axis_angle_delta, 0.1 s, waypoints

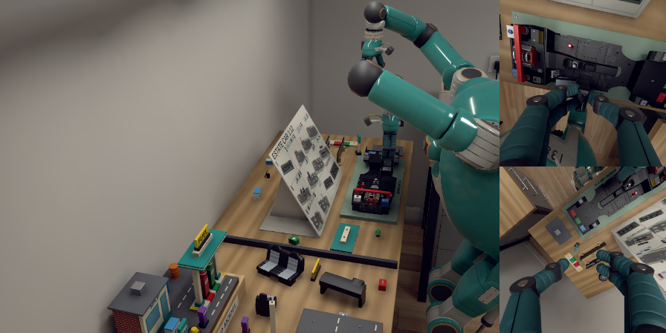R 386 -293 1130, 0 -1 -100, 51 86 -1, 40, tips 0 -29 145, 12 28 147, -12 28 147. L 301 -82 942, 0 5 -100, 13 -99 -5, 7, tips 0 12 145, 12 -12 146, -12 -11 146. Base. Camera 220 1468 1688, 31 -84 -46, -95 -32 -6

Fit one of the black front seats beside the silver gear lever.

right position: 0.0 0.0 -0.1; gripper: 4.0; thumb: 0.0 0.0 0.0; index: 0.0 0.0 0.0; middle: 0.0 0.0 0.0
left position: -0.8 -1.8 -2.4; rotation: -0.17 0.27 -0.95 1.7; gripper: 0.0; thumb: 0.0 -2.4 -1.2; index: 0.0 2.2 -1.1; middle: 0.0 1.8 -0.9
base: 0.0 0.0 0.0
